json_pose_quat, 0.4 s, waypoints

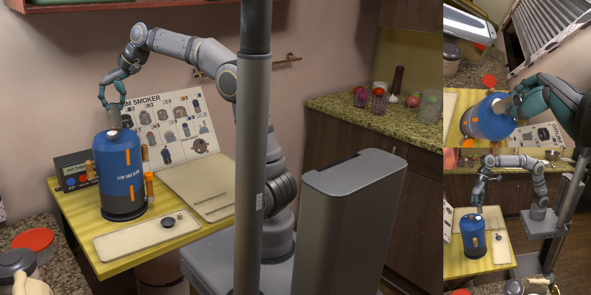R 504 192 376, -1 0 -100, 68 74 -1, 22, tips 13 22 105, 20 55 105, 5 57 106. Base. Camera -489 519 718, 74 -52 -43, -57 -82 0
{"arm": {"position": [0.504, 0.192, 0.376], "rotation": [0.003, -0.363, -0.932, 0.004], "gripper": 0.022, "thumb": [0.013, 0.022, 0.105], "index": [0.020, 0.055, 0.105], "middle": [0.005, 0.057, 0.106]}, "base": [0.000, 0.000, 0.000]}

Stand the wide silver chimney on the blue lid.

{"arm": {"position": [0.584, 0.164, 0.365], "rotation": [0.001, -0.383, -0.924, -0.001], "gripper": 0.007, "thumb": [0.014, 0.035, 0.101], "index": [0.019, 0.050, 0.104], "middle": [0.005, 0.051, 0.104]}}
